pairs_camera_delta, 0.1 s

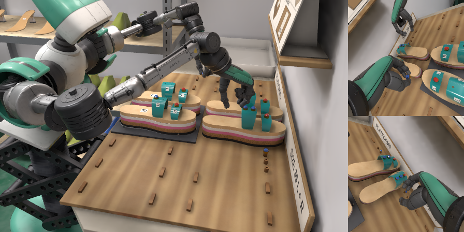R 175 -38 873, 3 86 51, 95 -18 24, 28, tips 16 25 124, 23 68 125, 7 68 126, -10 40 66, -22 39 59. L 105 -155 1068, 2 87 50, -63 -38 68, 8, tips 15 -35 124, 24 -59 125, 6 -58 125, -10 -43 56, -22 -42 51. Base. Camera 581, 0 -86 -51

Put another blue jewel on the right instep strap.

R: position x=+48 y=+20 z=-17 rotation rx=+0.0 ry=+4.9 rz=+1.7 grip=-1 thumb thumb_x=+0 thumb_y=+0 thumb_z=+0 index index_x=+0 index_y=+0 index_z=+0 middle middle_x=+0 middle_y=+0 middle_z=+0 ring ring_x=+0 ring_y=+0 ring_z=+0 little little_x=+0 little_y=+0 little_z=+0 | L: position x=-53 y=-4 z=-2 rotation rx=+0.0 ry=+3.3 rz=+3.2 grip=-8 thumb thumb_x=+1 thumb_y=-9 thumb_z=-3 index index_x=-1 index_y=+3 index_z=-1 middle middle_x=+0 middle_y=+4 middle_z=-2 ring ring_x=+0 ring_y=+0 ring_z=+0 little little_x=+1 little_y=+0 little_z=+0 | base forward=+0 left=+0 turn_left=+0.0
